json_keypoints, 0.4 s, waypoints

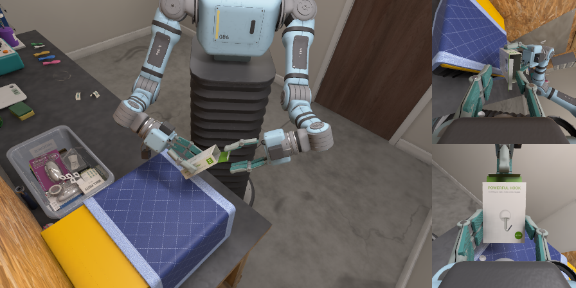R 495 -128 292, 38 82 -42, 88 -19 43, 74. L 503 -18 326, -1 -91 -41, -47 -36 81, 48. Camera 995 -114 902, -68 6 -73, 2 100 6
{"right": {"points": [449.3, -227.2, 342.2, 454.0, -119.2, 272.2, 536.6, -137.3, 312.5]}, "left": {"points": [504.6, 91.4, 374.8, 487.3, -30.2, 353.0, 519.2, -6.0, 298.2]}}

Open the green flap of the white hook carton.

{"right": {"points": [448.5, -227.7, 342.5, 455.3, -120.1, 273.4, 534.0, -137.4, 311.9]}, "left": {"points": [482.5, 92.4, 420.8, 475.4, -25.2, 379.8, 507.2, 9.6, 330.9]}}
